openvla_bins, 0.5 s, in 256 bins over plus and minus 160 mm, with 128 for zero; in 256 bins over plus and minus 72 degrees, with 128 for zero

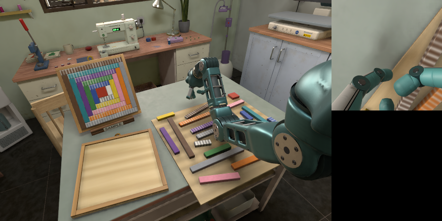R 149 -76 947, 3 67 75, 47 65 -60, 11, tips 0 2 152, 17 10 113, -17 10 113. Base. Camera 583, -7 -80 -60

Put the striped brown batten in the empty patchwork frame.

126 102 108 125 128 128 17 128 128 128 128 128 128 128 128 128 128 128 128
